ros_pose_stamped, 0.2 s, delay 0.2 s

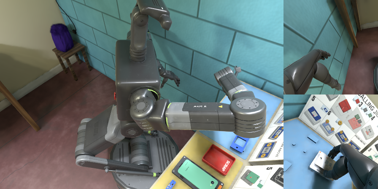R 489 -124 849, 2 0 -100, 71 -71 2, 47, tips 15 10 125, 24 72 126, 7 72 125, -10 41 60, -21 40 55. L 238 325 611, 0 0 -100, -100 0 0, 96, tips 15 12 123, 21 -106 124, 4 -106 125, -13 -107 122, -28 -104 102. Base. Camera 51 -672 1688, -1 66 -75, 99 -8 -9
right_pose: {position: {x: 0.4885, y: -0.1244, z: 0.8490}, orientation: {x: 0.924, y: 0.382, z: 0.011, w: 0.005}}
right_gripper: {position: 0.0466}
right_thumb: {thumb_x: 0.0151, thumb_y: 0.0104, thumb_z: 0.1246}
right_index: {index_x: 0.0240, index_y: 0.0723, index_z: 0.1258}
right_middle: {middle_x: 0.0068, middle_y: 0.0718, middle_z: 0.1252}
right_ring: {ring_x: -0.0102, ring_y: 0.0412, ring_z: 0.0605}
right_little: {little_x: -0.0214, little_y: 0.0402, little_z: 0.0549}
left_pose: {position: {x: 0.2382, y: 0.3247, z: 0.6105}, orientation: {x: 0.707, y: -0.707, z: 0.000, w: 0.001}}
left_gripper: {position: 0.0960}
left_thumb: {thumb_x: 0.0150, thumb_y: 0.0120, thumb_z: 0.1231}
left_index: {index_x: 0.0211, index_y: -0.1057, index_z: 0.1242}
left_middle: {middle_x: 0.0040, middle_y: -0.1062, middle_z: 0.1253}
left_ring: {ring_x: -0.0126, ring_y: -0.1069, ring_z: 0.1216}
left_little: {little_x: -0.0282, little_y: -0.1044, little_z: 0.1022}
base: {forward: 0.0000, left: 0.0000, turn_left: 0.000}

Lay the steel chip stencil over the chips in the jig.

right_pose: {position: {x: 0.4885, y: -0.1243, z: 0.8424}, orientation: {x: 0.924, y: 0.381, z: 0.010, w: 0.005}}
right_gripper: {position: 0.0321}
right_thumb: {thumb_x: 0.0148, thumb_y: 0.0163, thumb_z: 0.1243}
right_index: {index_x: 0.0236, index_y: 0.0692, index_z: 0.1253}
right_middle: {middle_x: 0.0067, middle_y: 0.0688, middle_z: 0.1245}
right_ring: {ring_x: -0.0104, ring_y: 0.0414, ring_z: 0.0604}
right_little: {little_x: -0.0210, little_y: 0.0401, little_z: 0.0547}
left_pose: {position: {x: 0.2383, y: 0.3248, z: 0.6105}, orientation: {x: 0.708, y: -0.707, z: 0.001, w: 0.001}}
base: {forward: -0.0001, left: 0.0000, turn_left: 0.000}
